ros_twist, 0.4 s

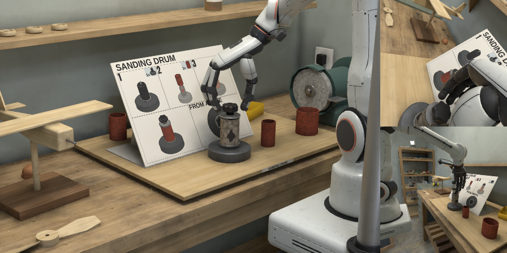R 528 -44 178, -2 1 -100, 64 77 -1, 52, tips 22 30 176, 30 103 178, 5 103 178, -18 104 173, -39 107 155. Base. Camera -655 1157 660, 71 -63 -31, -66 -75 0

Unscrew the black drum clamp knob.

twist: {linear: {x: 0.005, y: 0.003, z: -0.001}, angular: {x: 0.00, y: 0.01, z: -1.28}}
gripper: {position: 0.052}
thumb: {thumb_x: 0.000, thumb_y: 0.000, thumb_z: 0.000}
index: {index_x: 0.000, index_y: 0.000, index_z: 0.000}
middle: {middle_x: 0.000, middle_y: 0.000, middle_z: 0.000}
ring: {ring_x: 0.000, ring_y: 0.000, ring_z: 0.000}
little: {little_x: 0.000, little_y: 0.000, little_z: 0.000}
cmd_vel: {linear: {x: 0.000, y: 0.000}, angular: {z: 0.000}}
